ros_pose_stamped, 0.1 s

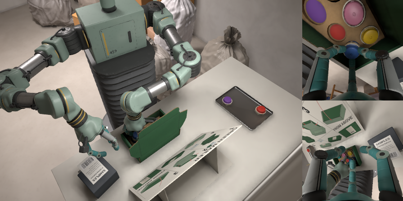R 563 -232 249, 33 33 -88, -64 -60 -47, 42, tips 0 -29 147, 25 15 147, -25 14 147. L 450 -101 56, -1 -5 -100, 100 -2 -1, 32, tips 0 23 145, 24 -13 147, -18 -12 146. Base. Camera 960 -227 937, -58 24 -78, 44 89 -5
right_pose: {position: {x: 0.5629, y: -0.2316, z: 0.2494}, orientation: {x: -0.891, y: 0.384, z: -0.089, w: 0.224}}
right_gripper: {position: 0.0421}
right_thumb: {thumb_x: 0.0000, thumb_y: -0.0292, thumb_z: 0.1467}
right_index: {index_x: 0.0251, index_y: 0.0147, index_z: 0.1469}
right_middle: {middle_x: -0.0251, middle_y: 0.0144, middle_z: 0.1467}
left_pose: {position: {x: 0.4499, y: -0.1012, z: 0.0563}, orientation: {x: 0.714, y: 0.699, z: -0.022, w: 0.012}}
left_gripper: {position: 0.0317}
left_thumb: {thumb_x: 0.0000, thumb_y: 0.0227, thumb_z: 0.1455}
left_index: {index_x: 0.0239, index_y: -0.0126, index_z: 0.1465}
left_middle: {middle_x: -0.0181, middle_y: -0.0123, middle_z: 0.1459}
base: {forward: 0.0000, left: 0.0000, turn_left: 0.000}

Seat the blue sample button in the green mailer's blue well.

right_pose: {position: {x: 0.5622, y: -0.2318, z: 0.2499}, orientation: {x: -0.891, y: 0.384, z: -0.089, w: 0.225}}
right_thumb: {thumb_x: 0.0000, thumb_y: -0.0285, thumb_z: 0.1467}
right_index: {index_x: 0.0249, index_y: 0.0148, index_z: 0.1470}
right_middle: {middle_x: -0.0253, middle_y: 0.0143, middle_z: 0.1467}
left_pose: {position: {x: 0.4497, y: -0.0998, z: 0.0934}, orientation: {x: 0.714, y: 0.699, z: -0.023, w: 0.014}}
left_gripper: {position: 0.0167}
left_thumb: {thumb_x: 0.0000, thumb_y: 0.0106, thumb_z: 0.1403}
left_index: {index_x: 0.0076, index_y: -0.0038, index_z: 0.1396}
left_middle: {middle_x: -0.0043, middle_y: -0.0031, middle_z: 0.1390}
base: {forward: 0.0001, left: 0.0000, turn_left: -0.001}
